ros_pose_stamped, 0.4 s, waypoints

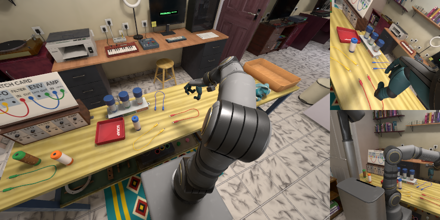R 367 -152 246, -7 15 -99, 92 38 -1, 17, tips 14 18 90, 14 58 91, 5 36 63. Base. Camera 10 130 669, 59 -24 -77, -37 -93 0
pose: {position: {x: 0.3675, y: -0.1525, z: 0.2455}, orientation: {x: -0.554, y: -0.828, z: -0.044, w: 0.073}}
gripper: {position: 0.0170}
thumb: {thumb_x: 0.0139, thumb_y: 0.0176, thumb_z: 0.0901}
index: {index_x: 0.0141, index_y: 0.0581, index_z: 0.0914}
middle: {middle_x: 0.0054, middle_y: 0.0362, middle_z: 0.0629}
base: {forward: 0.0000, left: 0.0000, turn_left: 0.000}

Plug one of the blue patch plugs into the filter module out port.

pose: {position: {x: 0.4400, y: -0.1289, z: 0.1635}, orientation: {x: -0.456, y: -0.880, z: -0.062, w: 0.116}}
gripper: {position: 0.0125}
thumb: {thumb_x: 0.0138, thumb_y: 0.0217, thumb_z: 0.0900}
index: {index_x: 0.0138, index_y: 0.0571, index_z: 0.0914}
middle: {middle_x: 0.0047, middle_y: 0.0365, middle_z: 0.0623}
base: {forward: 0.0000, left: -0.0002, turn_left: 0.000}
